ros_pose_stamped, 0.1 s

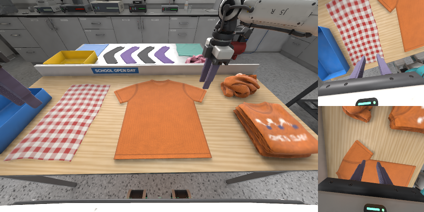R 554 -211 127, -1 0 -100, -100 -2 1, 43. L 366 392 198, 0 0 -100, -19 -98 0, 43. Base. Head 0 49. Camera 148 0 426, 66 0 -75, 0 -100 0
right_pose: {position: {x: 0.5537, y: -0.2108, z: 0.1270}, orientation: {x: 0.714, y: -0.700, z: -0.004, w: 0.001}}
right_gripper: {position: 0.0434}
left_pose: {position: {x: 0.3661, y: 0.3916, z: 0.1980}, orientation: {x: -0.995, y: 0.095, z: -0.002, w: 0.000}}
left_gripper: {position: 0.0431}
base: {forward: 0.0000, left: 0.0000, turn_left: 0.000}
head: {pan: -0.001, tilt: 0.851}

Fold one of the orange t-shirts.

right_pose: {position: {x: 0.5670, y: -0.2229, z: 0.1101}, orientation: {x: 0.672, y: -0.740, z: 0.001, w: -0.001}}
left_pose: {position: {x: 0.3651, y: 0.3876, z: 0.1990}, orientation: {x: -0.995, y: 0.100, z: -0.002, w: 0.000}}
head: {pan: 0.001, tilt: 0.851}
